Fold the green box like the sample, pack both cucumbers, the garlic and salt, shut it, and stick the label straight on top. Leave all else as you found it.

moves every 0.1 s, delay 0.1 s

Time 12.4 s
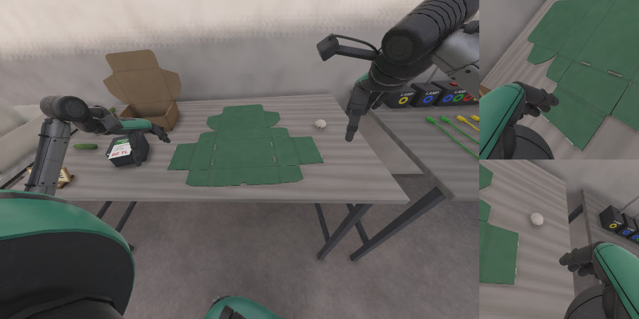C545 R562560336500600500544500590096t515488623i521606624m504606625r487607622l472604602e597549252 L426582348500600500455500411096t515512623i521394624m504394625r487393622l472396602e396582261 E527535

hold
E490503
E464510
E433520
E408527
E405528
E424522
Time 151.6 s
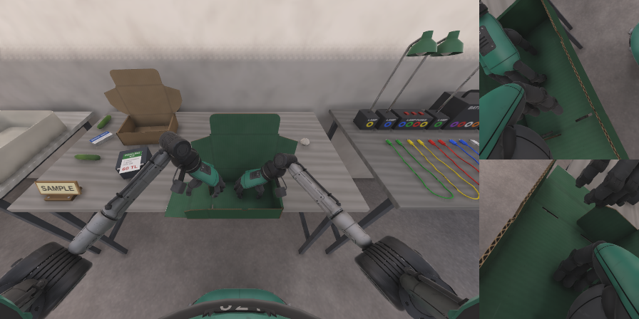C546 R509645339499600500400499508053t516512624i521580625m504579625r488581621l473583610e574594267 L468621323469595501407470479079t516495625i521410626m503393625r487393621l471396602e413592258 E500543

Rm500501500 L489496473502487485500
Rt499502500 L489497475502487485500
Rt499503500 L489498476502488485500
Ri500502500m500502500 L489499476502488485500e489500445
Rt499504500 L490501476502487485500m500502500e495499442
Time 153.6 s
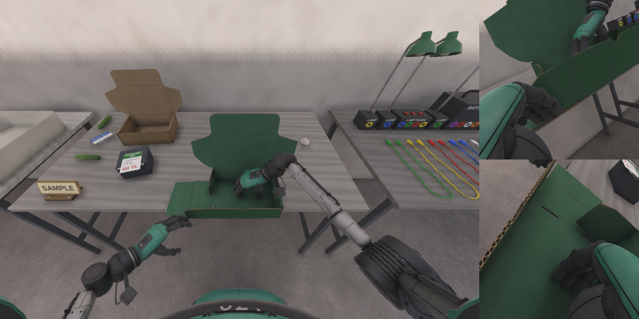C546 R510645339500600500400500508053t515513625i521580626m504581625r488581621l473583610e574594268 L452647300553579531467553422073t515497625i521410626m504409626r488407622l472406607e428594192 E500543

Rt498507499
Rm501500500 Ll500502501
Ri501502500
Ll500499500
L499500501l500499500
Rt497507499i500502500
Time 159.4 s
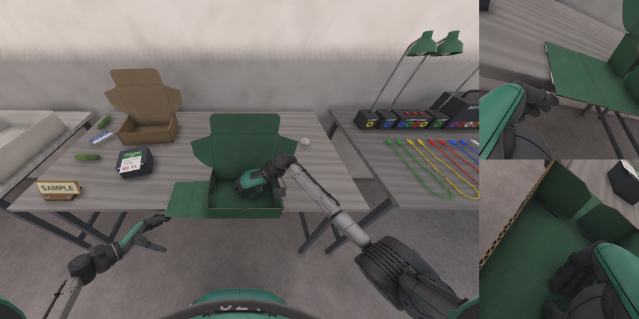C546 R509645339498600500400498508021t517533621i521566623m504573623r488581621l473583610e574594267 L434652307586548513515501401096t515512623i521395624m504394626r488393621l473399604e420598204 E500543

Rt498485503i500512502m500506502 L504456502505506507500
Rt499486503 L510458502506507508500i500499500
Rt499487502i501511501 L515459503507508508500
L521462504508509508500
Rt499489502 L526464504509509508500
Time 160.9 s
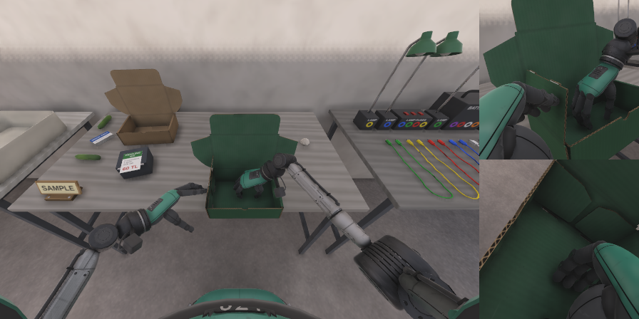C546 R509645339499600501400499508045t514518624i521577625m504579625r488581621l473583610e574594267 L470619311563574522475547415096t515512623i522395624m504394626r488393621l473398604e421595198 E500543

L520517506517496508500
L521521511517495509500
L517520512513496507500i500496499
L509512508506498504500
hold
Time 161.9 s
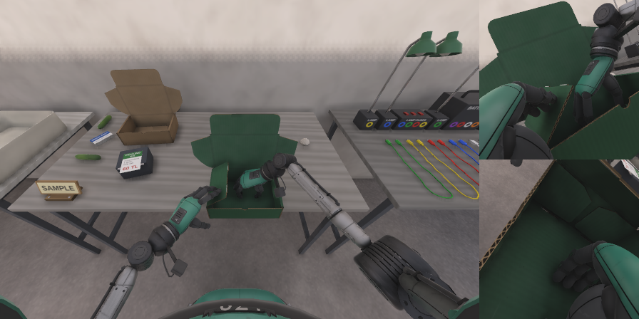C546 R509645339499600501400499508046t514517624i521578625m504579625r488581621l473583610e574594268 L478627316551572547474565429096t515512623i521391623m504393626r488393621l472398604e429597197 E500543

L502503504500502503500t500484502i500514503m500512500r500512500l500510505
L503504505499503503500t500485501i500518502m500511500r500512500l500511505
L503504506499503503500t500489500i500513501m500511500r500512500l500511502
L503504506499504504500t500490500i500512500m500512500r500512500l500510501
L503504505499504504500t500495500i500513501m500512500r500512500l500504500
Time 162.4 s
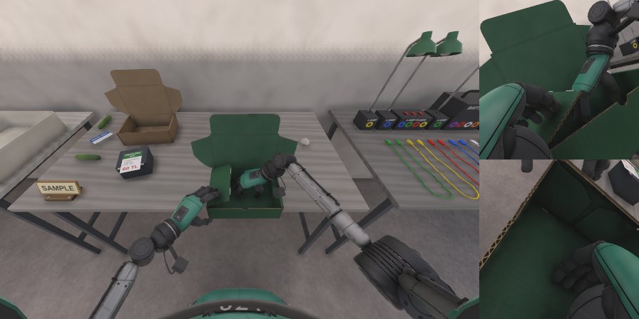C546 R509645339499600501400499508046t514517624i521578625m504579625r488581621l473583610e574594267 L479628317550574546469564430073t515494625i521406625m504406625r488409622l473414610e428599200 E500543

L503504505499504504500t500495500i500507501m500507500r500505500l500502500
L503504505499503503500i500497500m500497500r500505500
L503503505499503504500r499500500
L503504506499504504500t500501500i500498500m500501500r500499500l500498500
L504505506499504504500t500495499i500505500m500506499r500500501
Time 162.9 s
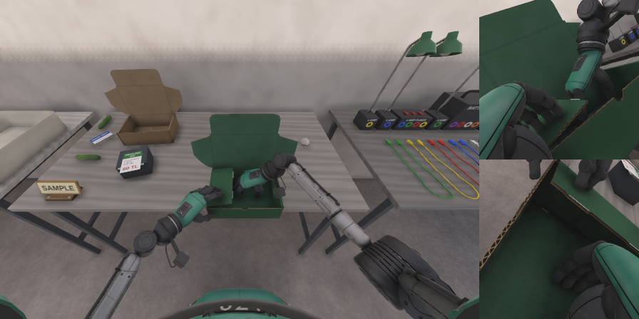C546 R509645339499600501400499508046t514517624i521578625m504579625r488581621l473583610e574594268 L480629319548577542459562433064t515488625i521409626m504409626r487417621l473417609e426600204 E500543

L504505506499504503500r500501500l500498500
L503504505499503502500r500501500
Lt500494500i500503500m500504500l500501500
Li500503500l500503500
Lt500494500r500501500
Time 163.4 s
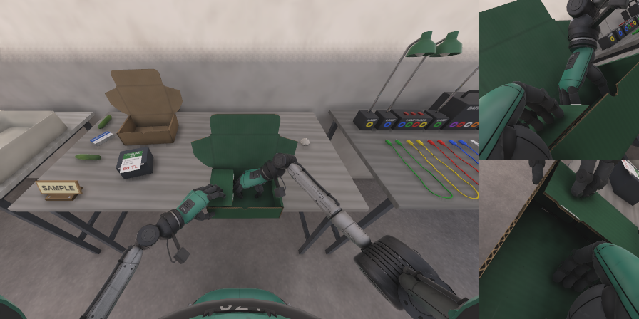C546 R509645339499600501400499508046t514517624i521577625m504579625r488581621l473583610e574594268 L481630320547579540455560434056t516486624i521416626m504414625r487416621l473416609e425600207 E500543

Lm500503500
hold
L502502505499502502500t500497500m500502500
L502503509497507506500t500499500m500500501
L501504511496511509500t500501500i500499500m500498500r500499500l500499500
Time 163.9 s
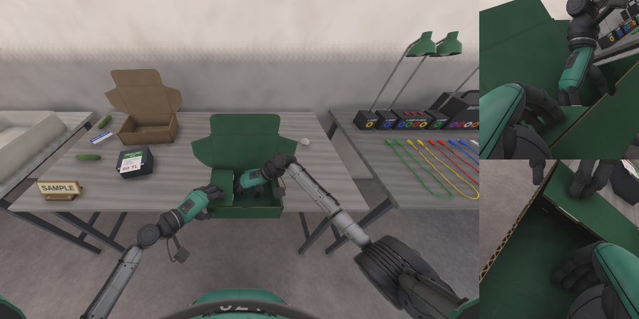C546 R509645339499600501400499508046t514517624i521577625m504579625r488581621l473583610e574594268 L481631321546580538452559434054t516486624i521417626m504415625r487417621l473418609e424601210 E500543

L498504510496512511500t499501500i500498500m500497500r500498500l500498500
L495503507497512511500t496501500i500497500m500497500r500497500l500497500
L494503506498513511500t494502500i500496500m500497500r500497500
L493502506498513512500t492511500i500492500m500492500r500492500l501494500e487498525
L493501507499513512500t490512500i500494500m500492500r500492500l501494499
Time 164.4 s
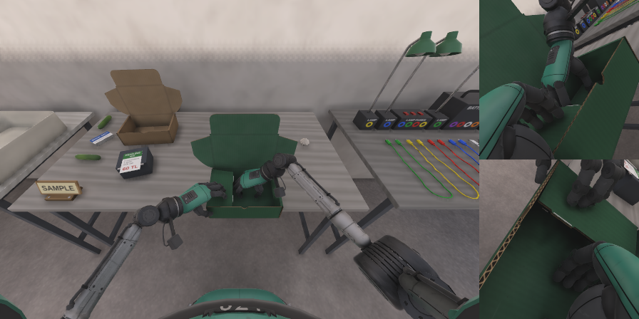C546 R509645339499600501400499508046t514518624i521578625m504579625r488581621l473583610e574594268 L480632322537589525430545444062t523489624i521413626m504410625r487413621l472415609e416600222 E500543

L494500507500513512500t488512499m500493500
L494500507501514512500t488507498r500500501l500497499
L495500506501515512500t498494500i500503500m500502500l499497499
L496499507501514512500t503488501i499505500m500505500r500502500
L497499507502514512500t504487502i499507501
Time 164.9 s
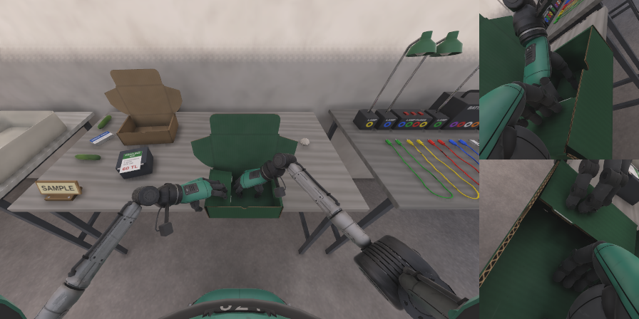C546 R509645339499600501400499508046t514518624i521578625m504579625r488581621l473583610e574594267 L476631324523595519412529463079t512499624i522406625m504403625r487407622l473407608e411598234 E500543

L498499508503515512500t503490501i499508501m500506501
L498500508504515512500t501506499i500502500
L499500509505515511500t500509499m500504500
L499500508505515511500
L500499508505515511500i500502500m500503500
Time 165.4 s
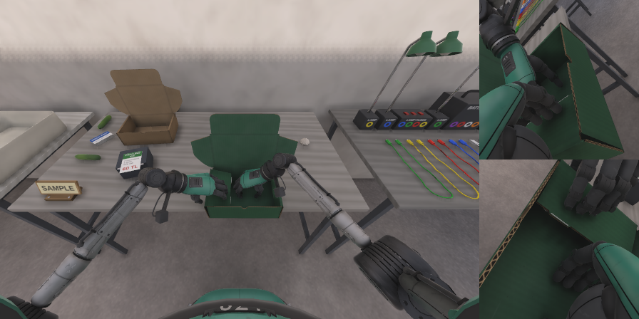C546 R509645339499600501400499508046t514518624i521578625m504579625r488581621l473583610e574594267 L475630327510597521401512489074t515496624i521407625m504407625r487408621l472407608e409595246 E500543

L500500507505512509500i499503501m500503500
L500501505503507505500i499504501
Li499505501
Li499506500m500499500
hold
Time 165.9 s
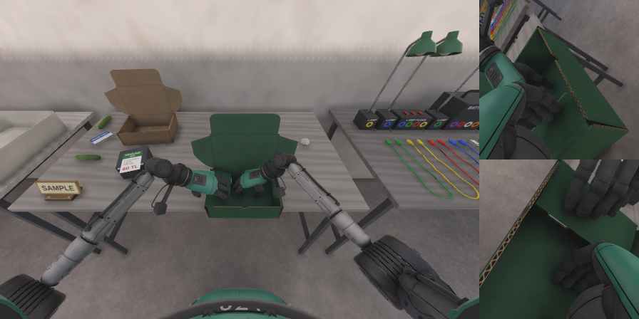C546 R509645339499600501400499508046t514518624i521578625m504579625r488581621l473583610e574594267 L475630329504597526400503504075t515498624i521406625m504410625r487408621l472407608e409593250 E500543

Lt500497500m500502500r500503500l500506502
L502506499502501502500t500492500i500509500m500509500r500508500l500513502
L504510496503502504500t500488500i501514501m500512500r500513500l500515501
L505511496503502504500t500488500i501514501m500512500r500512500l500511500
L504510499501501503500t500489500i501513500m500512500r500512500l500510500
L504509500500500502500t500490500i501498500m500498500r500512500l500512500
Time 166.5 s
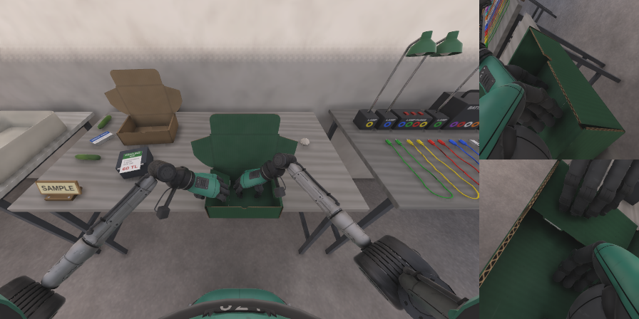C546 R509645339499600501400499508046t514518624i521578625m504579625r488581621l473583610e574594267 L477632328500596529400499506051t515485624i520417626m504421625r487422621l472423609e409594249 E500543

L503509501500500502500t500491500r500512500l500511500
L504508501t500498500i500499500m500498500l500507500
L503508502500500501500t501498499i500510499m500507499r500496500l500493500
L502508502500500501500t501496498i500509499
L499509503t501492498i500507499m500506499r500496500
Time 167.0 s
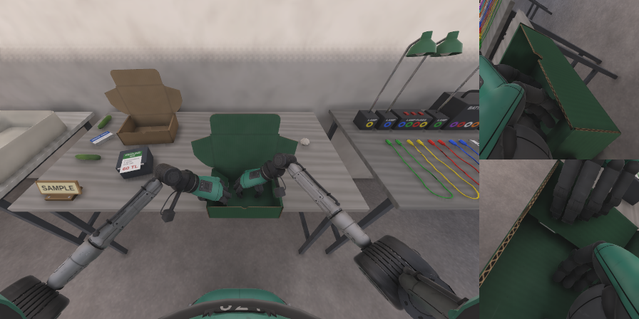C546 R509645339499600501400499508046t514518624i521578625m504579625r488581621l473583610e574594267 L478636328498596530400496506043t515480624i521421625m504424625r487431621l472431610e411595250 E500543

L498509503500500501500t501490499r500501500l500499500
L497509503500500502500t501490499i500504500m500503500r500501500
L498508503500501501500t501490498i500505500m500503500r500501500
L497508503499502501500t501489498i500505500m500504500r500502500l501502500
L497508503499503500500t500489498i500506500m500504500
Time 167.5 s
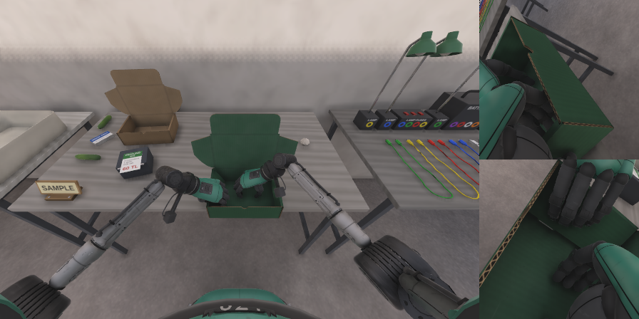C546 R509645339499600501400499508046t514518624i521578625m504579625r488581621l473583610e574594268 L477639329496595530400494507031t515474623i521426625m504429624r487430621l472428610e411595250 E500543

L497508503500504500500t500489498i500506500m500504500l500503500
L497507503500504500500t500489497i500506499m500505499r500502500l500503500
L497506503500504500500t500488497i500507499m500505499l500503500
L496507503499504500500t500487497i500508499r500502500
L495507504499504500500t500487497i500509499m501506499r500502499
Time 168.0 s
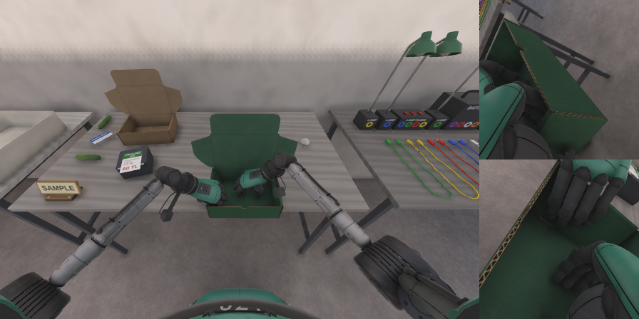C546 R509645339499600501400499508046t514518624i521578625m504579625r488581621l473583610e574594268 L475641330499595530401494513023t516469623i521429625m504433624r487433621l473432610e410594251 E500543

L494507504499505499500t500486496i500510498m501506498r500502499
L493508503499504498500i499512498m501507498r500502500
L493508503498503496500
L493507503498501495500t499487496i500514497m500508498r500501500
L494507503498500496500t498487496i500515496m500509497r500502500
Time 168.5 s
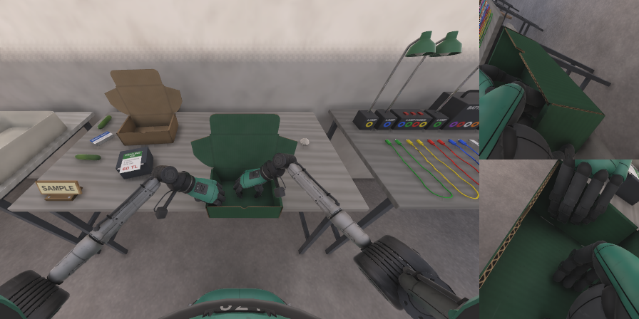C546 R509645339499600501400499508046t514518624i521578625m504579625r488581621l473583610e574594268 L474641330506596529402500519021t517465622i520427626m504432625r488436621l473432610e410594252 E500543

L495507503499500498500t499487495i500517495m500511496r500503499
L495507503499500499500
Lt499485495i500518496m501511496r501503499
hold
Lt499484495i500519495m501512496
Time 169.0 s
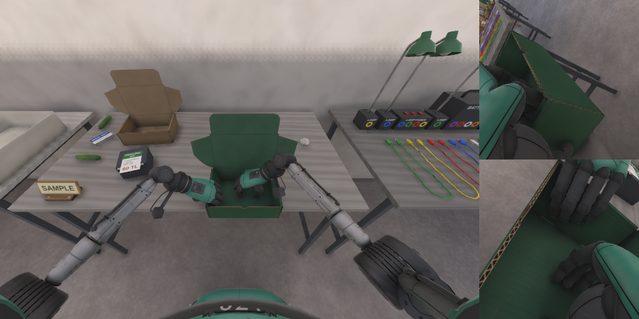C546 R509645339499600501400499508046t514518624i521578625m504579625r488581621l473583610e574594268 L474641330510595528402505520019t516464621i521428625m504432625r488436621l473432610e409594251 E500543

hold
Lt499483493i500520494r500504499
hold
L496506503499500498500t500480492i499520494m501513495r500503499l500503500
L496505503499500495500
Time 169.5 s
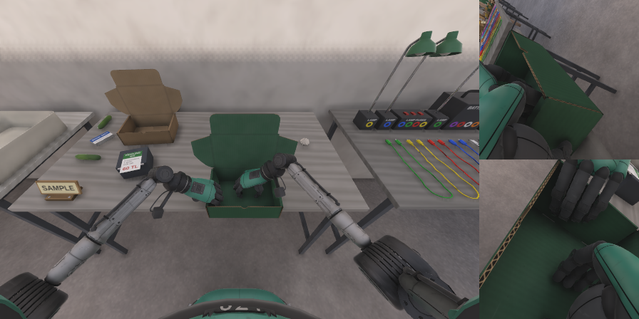C546 R509645339499600501400499508046t514518624i521578625m504579625r488581621l473583610e574594268 L473641330510595528402505519012t515461621i521432624m504436624r488439620l473433610e409594251 E500543

L496505503498500494500t500480492i499519494m500512496r500503499l500503500
L497503503498500494500t501481492m500511496r500501500l500503500
L498503503498500494500i500516495
L498502503499500494500t502482492i500517494m500512495r500501500l500503500
L498502502499500496500
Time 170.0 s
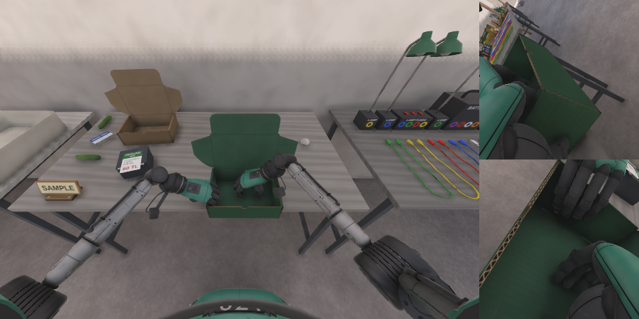C546 R509645339499600501400499508046t514518624i521578625m504579625r488581621l473583610e574594268 L472642330520595526403515519003t514457620i521438624m504440623r488440620l472437610e410594250 E500543

hold
Li499517494m501512495r500503499
hold
hold
L500506502507499500500
L502510501513498501500
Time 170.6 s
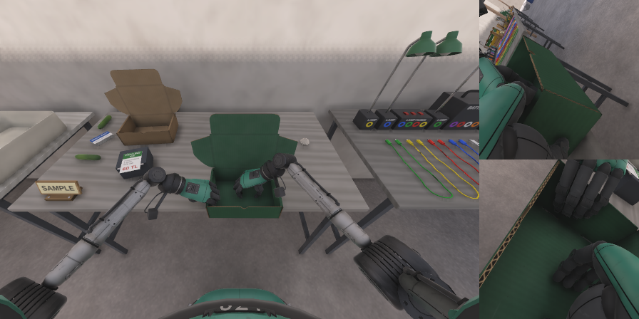C546 R509645339499600501400499508046t514518624i521578625m504579625r488581621l473583610e574594268 L472642330521594528403516519003t514457620i520439624m504440624r488441620l472439610e409594248 E500543

L502512500512498501500
L502515501t505476487i500515494m501508497r500501500
L501518502502500500500
L501520502
hold
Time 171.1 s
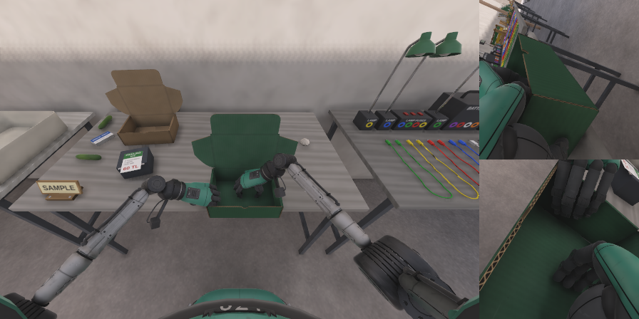C546 R509645340499600501400499508047t513517624i521579625m504579625r488581621l473583610e574594268 L473642331520590539403513518003t514457619i520439624m504440624r487440620l472439610e409595244 E500543

L502519502
hold
hold
hold
Lt504483493i500511497m500506498
Lt501495498i500503499m500502499r500501500
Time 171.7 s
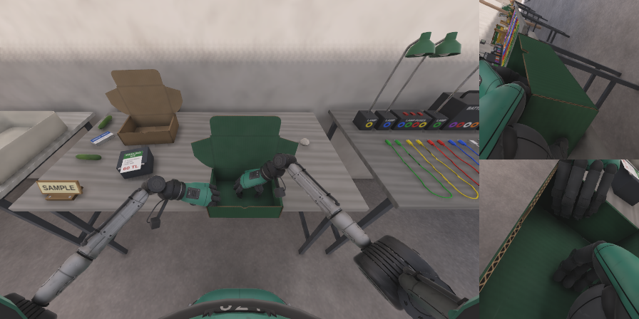C546 R509645340499600501400499508047t513517624i521579625m504579625r488581621l473583610e574594268 L473642331520590539403513518003t514457619i520439624m504440624r487440620l472439610e409595245 E500543

Lt500501500i500499500m500499500r500499500l500499500
Lt500501500i500499500r500498500l500498500
Lt500500499i500497500m500497500r500497500l500497500
Lt500500499i500497500m500497500r500497500l500497500
Lt501506501i500493500m500493500r500493500l500493500
